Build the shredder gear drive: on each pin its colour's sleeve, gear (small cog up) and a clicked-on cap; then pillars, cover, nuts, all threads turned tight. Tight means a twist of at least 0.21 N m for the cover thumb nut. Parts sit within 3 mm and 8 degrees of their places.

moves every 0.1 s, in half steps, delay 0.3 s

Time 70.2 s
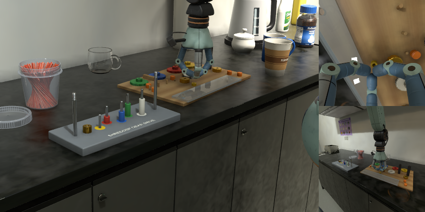C521 R529607593500600500496500600005t500489633i509505632m491505632e565471560

R498502506500482500500
R499508504500484500500
R501510503500490500500
R501508503500494500500
R500506500500496500500
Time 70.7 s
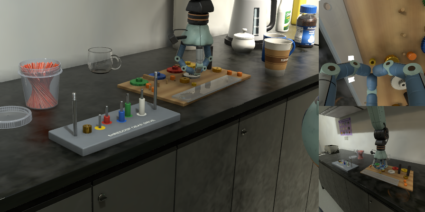C521 R529605594500600500484500599005t500489633i509505632m491505632e566470560

hold
hold
hold
R500512500
R500522500
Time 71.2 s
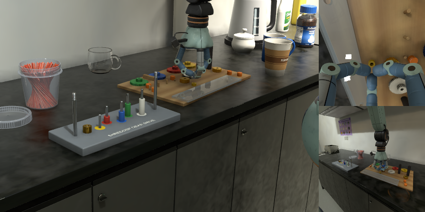C521 R529607594500600500478500598005t500489633i509505632m491505632e565472561

R500524500
R500520500
R502516501
R500510500
R498508499
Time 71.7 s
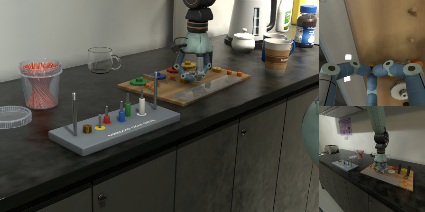C521 R529611594500600500479500598005t500489633i509505632m491505632e564474562

R494506498t500499501i501501501
R489506494m499501502
R483506493t500498502i502501502m499501502
R478506489m499501502
R476506488
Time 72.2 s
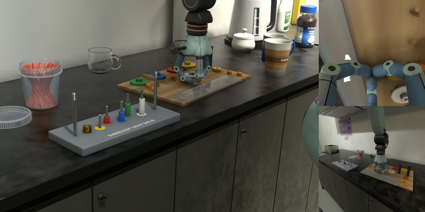C521 R528612594500600500479500598004t500490631i508505631m491505631e563475563

R476504488i500500499m498502503
R476504488i500500499
R478504491m498502503
R483502493t500501499
R489500494m499500500
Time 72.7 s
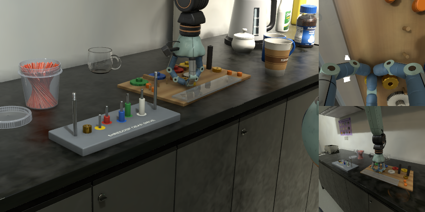C521 R523613591500600500478500598006t500488633i510506633m491505632e560476561

R493498496m501499499
R494498498
Rm501499499
R502496501
R504490501
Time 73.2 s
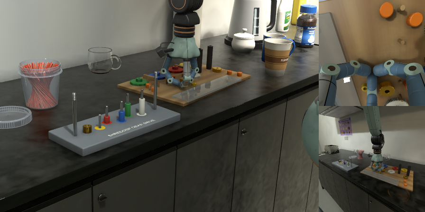C521 R519613590500600500478500598007t500489632i510506632m490506634e558477560

R504486501
R504486501
R502490501
hold
hold
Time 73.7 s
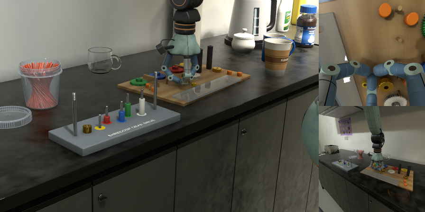C521 R520611590500600500479500598006t500489632i510506632m490506633e559476560

hold
R500496500500502500500t500492500i506503500m494504499
R500490500500506500500
R500490500500514500500m495503500
R500492500500520500500
R500494500500526500500
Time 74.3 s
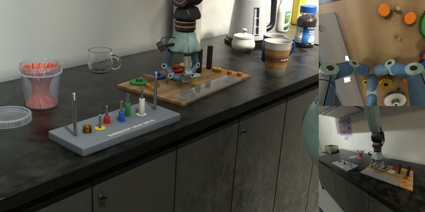C521 R520609590500600500480500598013t500485632i512507632m488507632e560475559

R500492500500530500500
R500492500500532500500
R500494500500532500500
R498496499500532500500
R498496499500528500500
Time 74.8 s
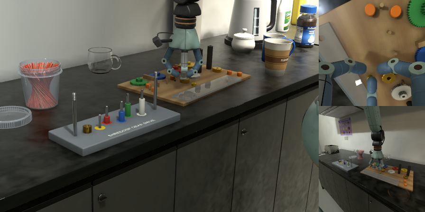C521 R520607590500600500503500600020t500481632i516509632m485509632e561473558

R500500500500524500500
R500504500500518500500
R500504500500512500500
R500504500500508500500
R500504500
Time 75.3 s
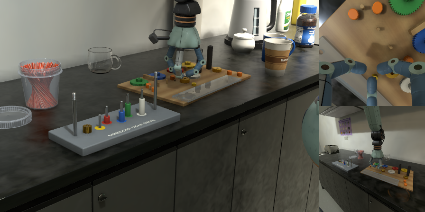C521 R520606590500600500529500596020t500481632i516509632m485509632e561473558

hold
hold
R502492501500498500500t500506500i496498500m504498500
R504486501500496500500
R508488502500490500500i496498500m504497500
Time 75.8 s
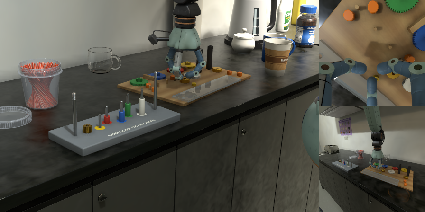C521 R520607590500600500534500594020t500481632i516509632m485509632e561473558

R511492506500484500500t500499500i499500500m501499500
R515496507500478500500t500502499i497498498m503498498
R518500508500474500500t500502500i498499500m502499500
R518502508500472500500t500501500i498499499m502499499
R518502508500470500500t500503498i496497497m505497497
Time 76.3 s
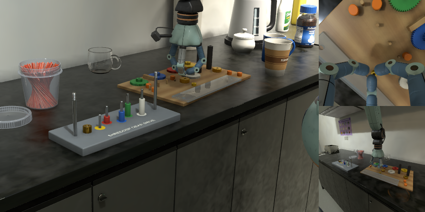C521 R522604591500600500524500597011t500486632i512507632m488507633e562472558

R517502507500472500500t500501500i499500500m501500500
R514504509500476500500t500502499i498499499m503499499
R513506506501482498500t500498501i502501502m498501502
R511506504501486498500t500499501i501501502
R508508502500490500500
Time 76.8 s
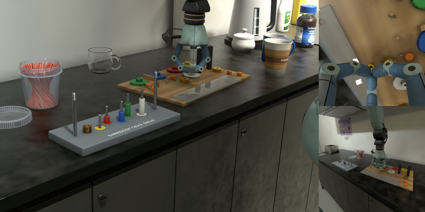C521 R526605593499600500498500600003t500489631i508505631m492505631e565471559

R506508502500494500500
R503506503
hold
hold
hold
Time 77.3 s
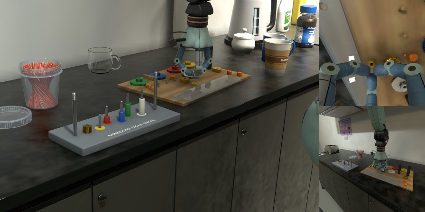C521 R529607594500600500487500599006t500488632i509506633m491505632e565471560

R501510498
R501522498
R500524500
R500520500
R500516500
R498512499
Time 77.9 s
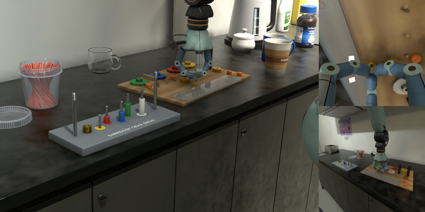C521 R529609594500600500488500599006t500488632i509506633m491505632e564473562

R496506499
R494506500t500500501i501500501
R487506500
R482504498t500500502i502500502m499501502
R479504500t500499502i501500501m499502502
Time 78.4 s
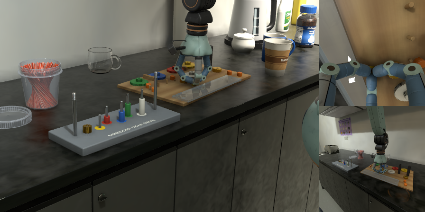C521 R529612594500600500488500599005t500489631i508506632m491505632e563475563

R481504500
R485504500m499502503
R490504499
hold
R498502499m497501503
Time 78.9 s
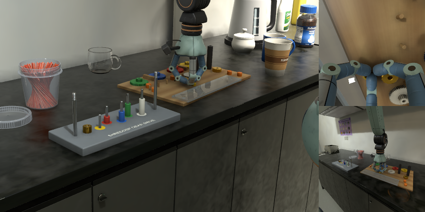C521 R525613594500600500488500599005t500489633i510505633m491505631e561477562

R500494500m498500501
R502490501m500499499
R504486501
R504484499
R503490499t500500499
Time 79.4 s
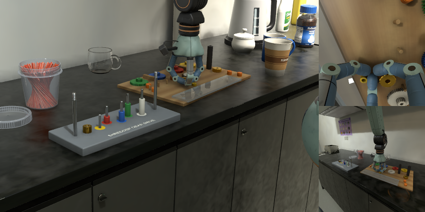C521 R523613594500600500488500599007t500489633i510505633m490507634e560477562

hold
hold
hold
R500486500t500492500i506504499m494503499
R500476500
R500484500500502500500i505503500
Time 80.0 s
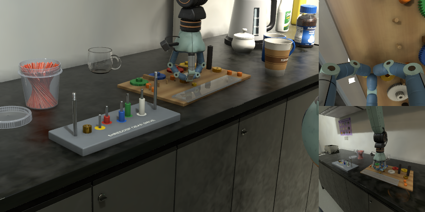C521 R524610594500600500488500599006t500489632i510505633m490506633e562475561

R499498502
R499502502500502500500
hold
R500500500
hold
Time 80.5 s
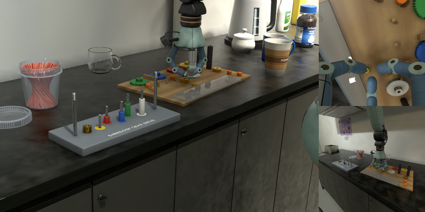C521 R524607594500600500488500599020t500481632i515509632m485509632e563473560

Rt500495500i506503500m495503500
R500494500500502500500t500485502i516509505m484509505
R500488500500506500500t500481510i521512513m479512513
R498486499500512500500t500474513i525514513m475515513
R496488499500520500500t500481510i517510508m483510508
R494490498500526500500
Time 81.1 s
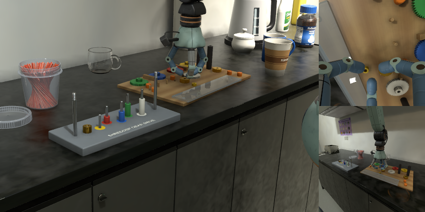C521 R524606594500600500490500599033t500475633i521512634m479512633e563473560

R490490497500530500500
R490490497500530500500
R490492497500526500500t500498500
R490498497500522500500
R492502498500518500500
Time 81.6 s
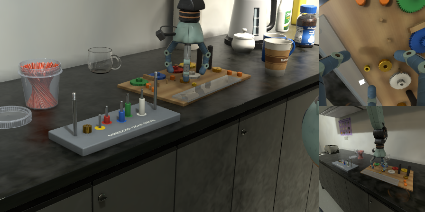C521 R522603594500600500510500600087t500449647i545526647m455526646e564471559

R494506498499512502500t500499500
R498506499499508502500
R500504500
hold
hold
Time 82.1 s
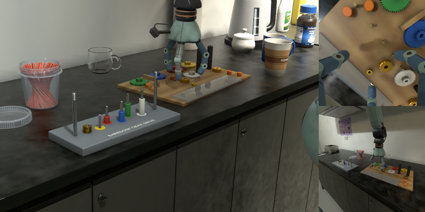C521 R520603593500600500529500596089t500448647i546526647m455526646e563471558

R501508498
R501514498
R501520498501498498500
R503524499
R503522499
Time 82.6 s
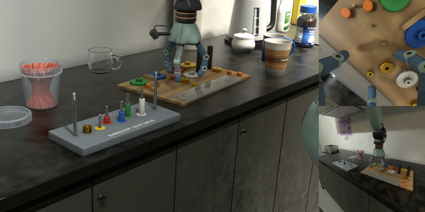C521 R520604593500600500530500595089t500447647i546526647m455526646e562472559

R500516500
R500510500
R500506500
R498504499
R496502499
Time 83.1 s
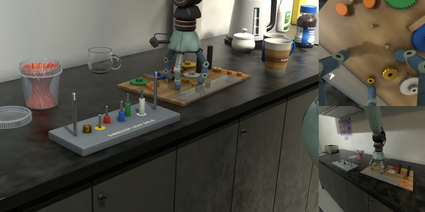C521 R521610592500600500530500596089t500447647i546526647m455526646e560475560

R492500498
R489500496
R485500495
R485500493
R485500493
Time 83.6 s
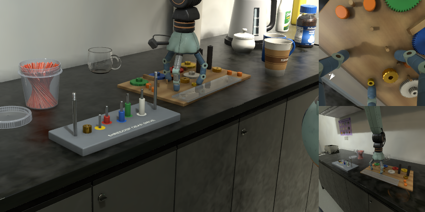C521 R519610592500600500530500595089t500447647i546526647m455526646e559476560

R487500494
R490498497
R494498498
hold
R502500501
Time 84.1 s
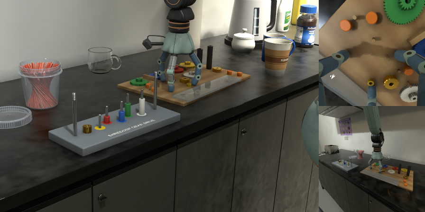C521 R516610590500600500530499596089t500447647i546526647m455526646e558477559

R504494501
R504488501
R502484501
R500484500
R500490500
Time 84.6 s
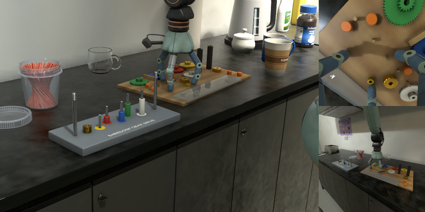C521 R516609590500600500530499596089t500447647i546526647m455526646e558477559

R500496500
hold
hold
R506492502498498499500t500506500i495497500m505497500
R512484502498494499500t500512496i490494496m511494495
R520488502500486500500t500512495i490494495
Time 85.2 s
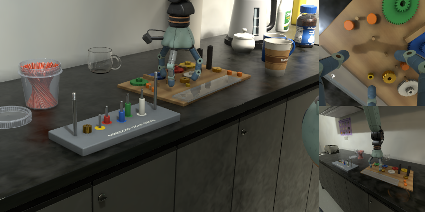C521 R516606590500600500530499596089t500447647i546526647m455526646e559475558

R528498505502480501500t500511492i490494491m511493489
R530504505500480500500t500513490i489494489m511493490
R528508505500482500500t500512491i490494491m510494492
R520512502500486500500t500507495i491495495m509495497
R513514500500492500500t500503498i492495498m510495499
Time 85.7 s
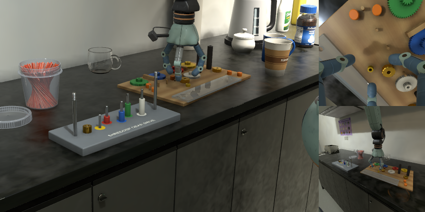C521 R520604591500600500520500598062t500461641i534519641m467519640e562472558

R504510501i495497500m505497500
Rt500503500i496498500m505497500
Rt500506500i496498500
Rt500506500
Rt500505500
